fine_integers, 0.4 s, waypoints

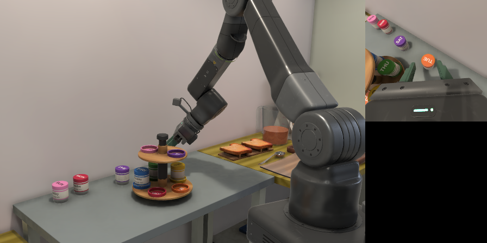R 649 130 878, 36 61 -71, 86 -51 -1, 56. Camera -567 652 1309, 87 -42 -24, -43 -90 1
64880,12963,87807,-22640,-12764,-9229,5574

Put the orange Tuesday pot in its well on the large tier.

66266,14179,86442,-23033,-12220,-9507,5574
